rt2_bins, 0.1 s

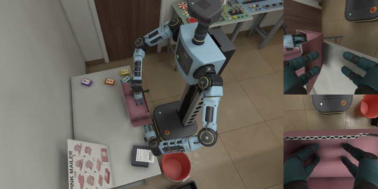R 403 -26 817, 0 0 -100, 3 100 0, 54, tips 19 -35 131, 19 35 131, -19 34 131, -19 -35 131. L 400 245 853, -2 -78 -63, -4 63 -78, 47, tips 19 32 116, 19 -31 116, -19 -32 116, -19 31 116. Base. Camera 542 646 2016, -13 -51 -85, -97 26 -1

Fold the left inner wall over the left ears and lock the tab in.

0 128 128 128 128 128 128 124 128 128 128 128 128 128 128 128 128 128 128 128 133 124 131 129 126 125 145 128 128 128 128 128 128 128 128 128 128 128 128 128 128 128
